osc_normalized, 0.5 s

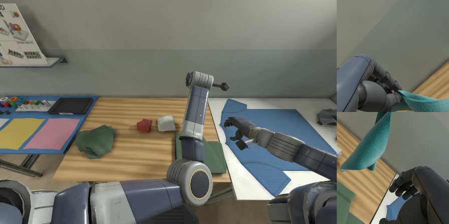R 425 -300 382, 25 5 -97, 95 16 26, 49, tips 15 15 124, 21 79 125, 4 79 125, -12 80 122, -28 82 110. L 636 -145 483, 35 2 -94, -92 17 -34, 0, tips 16 -38 125, 21 -50 125, 2 -47 125, -13 -47 122, -28 -49 109. Base. Head 0 49. Camera 111 -3 887, 66 0 -75, 0 -100 0

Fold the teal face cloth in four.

[0.033, 0.145, -0.068, 0.360, 0.067, -0.011, -0.15, 0.000, 0.000, 0.000, 0.000, 0.000, 0.000, 0.000, 0.000, 0.000, 0.000, 0.000, 0.000, 0.000, 0.000, 0.000, -0.105, 0.216, 0.020, 0.045, -0.027, 0.026, 1.00, 0.000, 0.000, 0.000, 0.000, 0.000, 0.000, 0.000, 0.000, 0.000, 0.000, 0.000, 0.000, 0.000, 0.000, 0.000, 0.000, 0.000, 0.000, 0.000, 0.000]
